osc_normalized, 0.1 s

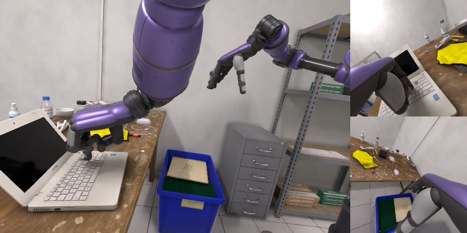R 660 67 332, 0 0 -100, 100 0 0, 168, tips 26 -18 216, 37 182 218, 7 183 219, -22 184 213, -49 181 180. L 742 746 52, 20 12 -97, -55 -81 -21, 0, tips 37 -77 140, 30 -85 218, 10 -77 130, -17 -70 116, -39 -68 104. Camera 172 932 350, 68 -70 -22, -69 -71 13

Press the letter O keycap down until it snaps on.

[0.000, 0.000, 0.000, 0.000, 0.000, 0.000, -1.00, 0.000, 0.000, 0.000, 0.000, 0.000, 0.000, 0.000, 0.000, 0.000, 0.000, 0.000, 0.000, 0.000, 0.000, 0.000, -0.012, -0.004, 0.056, -0.032, 0.026, 0.001, 1.00, 0.000, 0.000, 0.000, 0.000, 0.000, 0.000, 0.000, 0.000, 0.000, 0.000, 0.000, 0.000, 0.000, 0.000, 0.000]
